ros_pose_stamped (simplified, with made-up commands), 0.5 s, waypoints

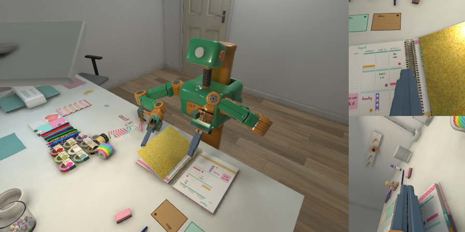R 494 -14 822, 89 43 -17, 2 -40 -92, 0. L 414 174 831, 58 2 -81, 5 -100 1, 0. Camera 846 465 1375, -62 -54 -58, -65 76 0
right_pose: {position: {x: 0.4935, y: -0.0139, z: 0.8221}, orientation: {x: -0.712, y: 0.279, z: -0.438, w: 0.472}}
right_gripper: {position: 0.0000}
left_pose: {position: {x: 0.4135, y: 0.1740, z: 0.8310}, orientation: {x: -0.952, y: -0.024, z: -0.305, w: 0.001}}
left_gripper: {position: 0.0000}

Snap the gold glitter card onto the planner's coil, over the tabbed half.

right_pose: {position: {x: 0.4886, y: -0.0102, z: 0.8203}, orientation: {x: -0.707, y: 0.282, z: -0.438, w: 0.479}}
right_gripper: {position: 0.0004}
left_pose: {position: {x: 0.4198, y: 0.1583, z: 0.8165}, orientation: {x: -0.952, y: -0.024, z: -0.305, w: 0.001}}
